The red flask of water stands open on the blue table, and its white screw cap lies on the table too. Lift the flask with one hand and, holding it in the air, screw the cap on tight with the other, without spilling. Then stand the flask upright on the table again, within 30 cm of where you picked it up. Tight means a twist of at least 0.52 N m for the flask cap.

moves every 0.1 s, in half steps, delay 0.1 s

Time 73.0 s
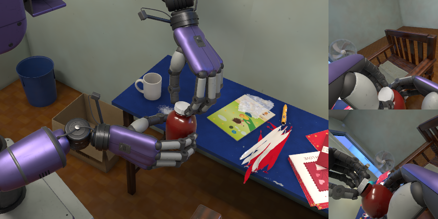C542 R519739483578518560561500421096t526522717i536644719m506645719r478642713l453652692e338734406 L521713484481596480434503575046t527454717i537382719m507381719r478387713l452384691e492644649

L492502498508500491500
L490500494513500487500
L488502493516500482500
L490506494520500479500e552498431
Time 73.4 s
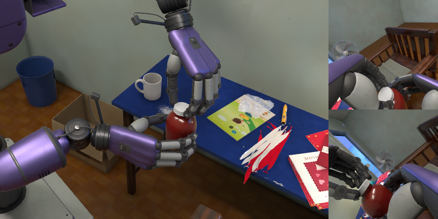C542 R519739483578517560561500421096t526522717i536644719m506645719r478642713l453652692e338735406 L520714484489598486433503574046t527454717i537382719m507381719r478387713l452384691e495644646

L490508494519502481500e551496428
L495506497513502487500
L496508500507502493500
hold
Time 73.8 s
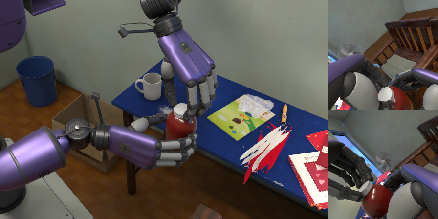C542 R519740483578518560561500421096t526522717i536644719m506645719r478642713l453652692e338734407 L519716484501600497433503574046t527454717i537382719m507381719r478387713l452384691e501643637

hold
L499498502500500500500
hold
Rt504539494
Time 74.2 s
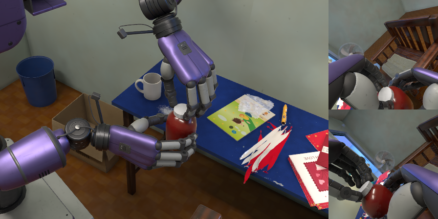C542 R519740483578518560561500421096t525522717i536644719m506645719r478642713l453652692e338734407 L519716484502600498433502574046t527454717i537382719m507381719r478387713l452384691e502643636

L499500502500504500500
L499500502502516501500
L499502502503530502500t501466491m501514495
L500502504503542502500
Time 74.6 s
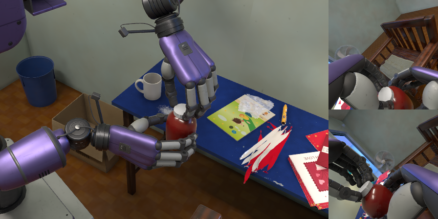C542 R519740483578518560561500421096t526522717i536644719m506645719r478642713l453652692e338734407 L519716484501600500440501580046t527454717i537382719m507381719r478387713l452384691e501643637

L500502504499550502500
L499500506497552501500
L501500506497552501500
L501500506497552501500
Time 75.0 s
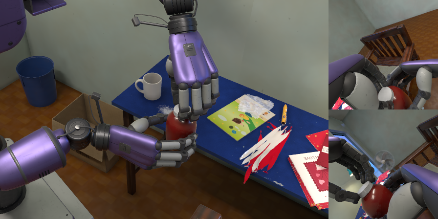C542 R519740483578518560561500421096t526522717i536644719m506645719r478642713l453652692e338734407 L519716484500600501475499597046t527455717i537382719m507382719r478387713l452384691e500643639

L502500504499552502500
L502500504500552500500
L501502503500552500500
L501502503500554500500e542500432
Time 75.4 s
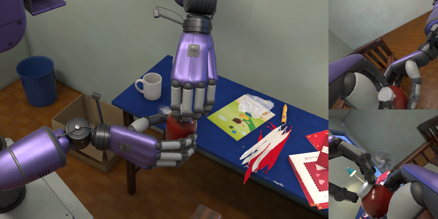C542 R519740483578518560561500421096t526522718i536644719m506645719r478642713l453652692e338734407 L520716484501600500517500599046t527455717i537382719m507382719r478387713l452384691e501643637

L502500504502560501500
L503500502502566501500
L503502499503572499500
L503502499504576498500e557502373
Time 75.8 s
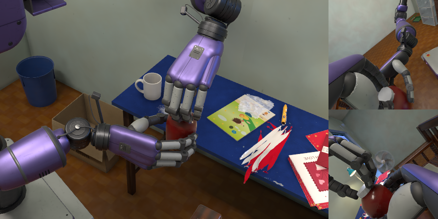C542 R519740483578518560561500420096t526522718i536644719m506645719r478641712l453652692e338734407 L520716485500600498562502579046t527455717i537382719m507381719r478387713l452384691e507644627

L501500498506580499500
L501500498506580499500
L502498497506580499500
L501500498507580497500e535498352
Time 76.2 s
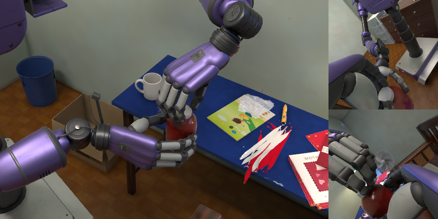C542 R519740483578518560561500420096t526522718i536644719m506645719r478641712l453653692e339735406 L521716485499600497596502528046t527455717i537382719m507381719r478387713l452384691e516644606

L500500496506580494500
L499500494506580494500t501471492i498517496m500512496
L498502496506566494500t500488498i499507499m500505499e514500382
L499502497505548496500t500501500i500499500m500499500e508488411
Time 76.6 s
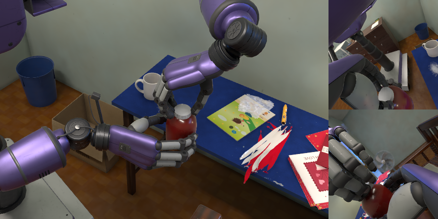C542 R519740483578518560561500421096t526522718i536644719m506645719r478641712l453653692e338734406 L521716485498600497595501468047t527455717i537382719m507381719r478387713l452384691e521644585

L498498499505528496500t500502500i501499500m501498500r500498500l500498500
L498498499504508498500t500503500i500497500m501497500r500496500l500496500
L498500499504484498500t500504500i500497500m500497500r500495500l500495500
L497502501501462498500t500510500i499490500m500491500r500485500l500484500e500504500
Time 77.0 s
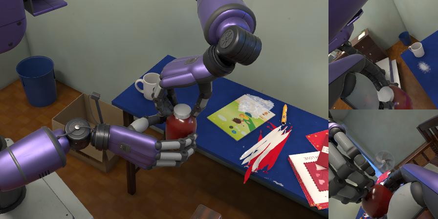C542 R519739483578517560561500421096t526522718i536644719m506645719r478641712l453653692e338734407 L521716484499600500588500453053t527458718i538378719m507378719r478384713l452381691e521642577

L496502502498438499500t500508500i499489500m500490500r500486500l500486500
L495498504497418501500i499493500m500495500
L497498505497406501500i500501500e486510588
L497498505494404501500i500503500m500502500
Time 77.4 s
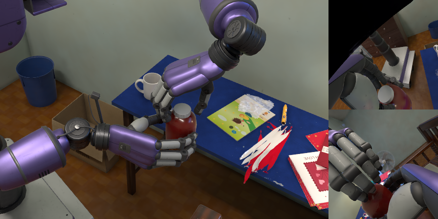C542 R519739483578518560561500421096t526522718i536644719m506645719r478641712l453653692e338734407 L521717484501600503600499503071t527466718i537368719m507369719r478369713l452366691e520642587

L495496504492406502500
L495494504490408501500t499499500e468506602
L498494503490414501500
L496494502490422501500
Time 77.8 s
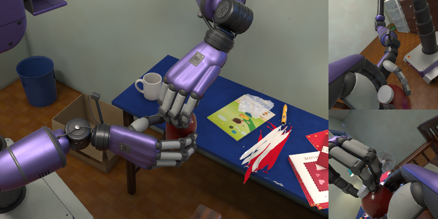C542 R519739483578517560561500421096t526522718i536644719m506645719r478641712l453653692e338734407 L521718485502600504573496568069t526466718i537371719m507371719r478369713l452366691e514642613

L496496502492428502500
L496496502492436502500
L494496501492442502500
L494496501493444500500
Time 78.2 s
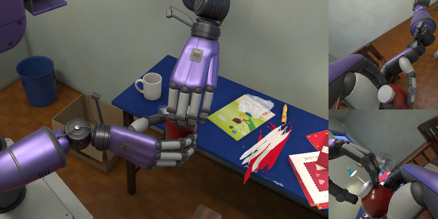C542 R519740483578517560561500421096t526522718i536644719m506645719r478641712l453653692e338734407 L521718484500600503527497596068t526465718i537371719m507371719r478369713l452366691e505643631

L494496501494446499500
L496496500496450500500
L497496501498450499500
L497498501498450499500
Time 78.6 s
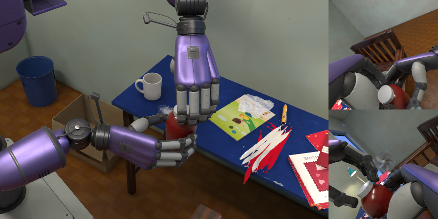C542 R519739483578517560561500421096t526522718i536644719m506645719r478641712l453653692e338734407 L520718484499600501484499599068t526465718i537371719m507371719r478369713l452366691e500643639

L496498500498450499500
L494498501499450497500
L496498500501450498500t500495500i500505500m500505500r500505500l500505500
Re506498499 L498498499501454498500e535496444
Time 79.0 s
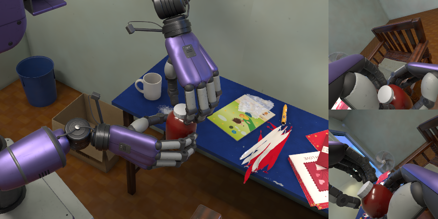C542 R519739483578518560561500421096t526522718i536644719m506645719r478641712l453653692e338734407 L520718484500600500446500584068t526465718i537371719m507371719r478369713l452366691e500643639

L498498499501460498500i500505500m500505500r500505500l500505500
L500496500501476498500t500496500i500505500m500505500r500505500l500505500
L497496501503500499500i500505500m500505500r500505500l500505500
L498498503504522500500t500496500i500505500m500505500r500505500l500505500
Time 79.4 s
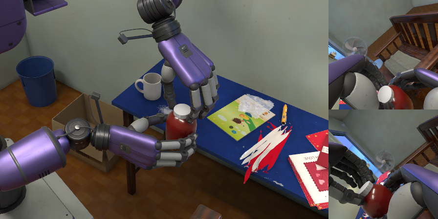C542 R519739483578517560561500421096t526522718i536644719m506645719r478641712l453653692e338734407 L520718484500600499427501568055t526460718i537378719m507378719r478377713l452374691e503643634

L498498503502538501500t500501500i500505500m500505500r500505500l500505500
L498498503499548502500i501500500m500501500r500505500l500505500
L498498503499554502500t501485497i500507498m500503499r500505500l500505500
L500498504497554501500t502471493i499513496m500506497
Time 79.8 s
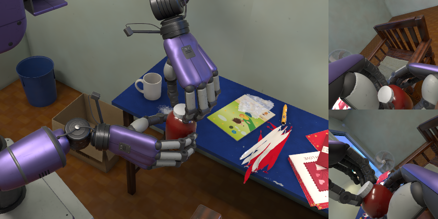C542 R519740483578518560561500421096t526522718i536644719m506645719r478641712l453653692e338734407 L520718484500600501451499587052t526460718i537381720m507382720r478384713l452380691e501643637

L500498504497552501500t503463490i499519495m500510496
L499498506497550501500i499520495
L498498503499550502500i499522495m501511497
L498498503499552502500t501467491i498522494
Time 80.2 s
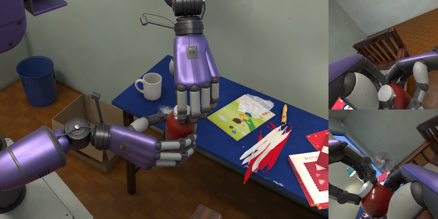C542 R519740483578518560560500420096t527522718i536644719m506644719r478641712l453653692e338734407 L521718484501600500490500600046t529454717i538379720m506382718r478386713l452382691e500643639

Rt501539494i500480499m502488498 L499500502501552503500t500468491i498523494
L499498502501554503500e541498434
L499498502502558504500
L499500502503562502500
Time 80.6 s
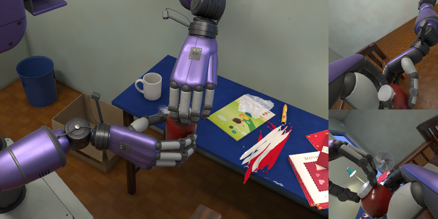C542 R519739483578517560560500420096t527522718i536644719m507644719r478641712l453653692e338734407 L521718484501600498533501595046t528454717i538379720m506383718r478386713l452382691e503643635

L496502502506568501500e556500394
L500500500506576501500
L500498500507578500500
L498498499507572500500
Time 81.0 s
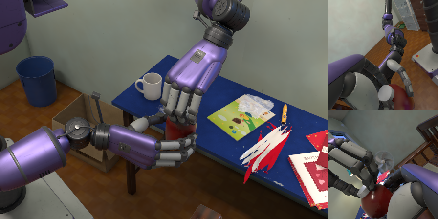C542 R519740483579517559560500420096t527522718i536644719m507644719r478641712l453653692e338735407 L521718484500600496577502563046t528454717i538379720m506383718r478386713l452382691e511643620

L496500502510562499500e542496371
Rt500539494 L497500501509550496500
L497500501509540496500t499468491i498524493m502509498
L498500503508532498500
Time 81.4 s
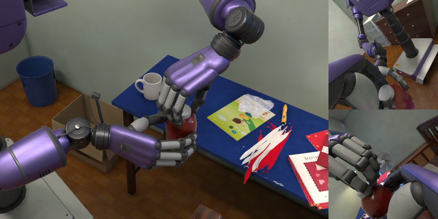C542 R519739483579517559560500420096t526521718i536643719m507644719r478641712l453653692e338735407 L521718484499600497597502525046t530454717i538379720m505384718r478386713l452382691e517643603

L498500503507522497500t495468490m503507498
L498500503507512497500t492469490i498526493
hold
Lt489470491
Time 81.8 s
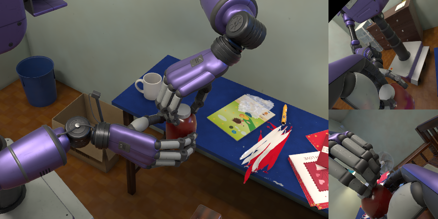C542 R519739483580517558559500419096t526521718i536643719m507644719r478641712l453653692e338736409 L521718483499600498599501513045t534453717i538378720m505385718r478386713l452382691e519643596

L499500506
Rt501525497i500489499m501493499r500497500l499502500
Rt500504500i500498500m500499500r500499500l500501500 Lt488470491
Rt500499500i500501500m500501500r500501500
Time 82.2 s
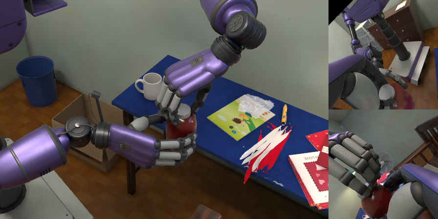C542 R519739483580517558559500419097t526520718i536643719m507644719r478640713l452654692e338736409 L521718483499600498599501514045t533453717i538378720m505385718r478386713l452382691e519643596

Rt500498500i500503500m500503500r500503500l500502500
Rt500497500i500504500m500505500r500505500l500503499 Lt497471491m502511497
Rt500494500i500506500m500507500r500509500l500506498 Lt502471491i498524493
Ri501506500m500504500r500508500 Lt505470491
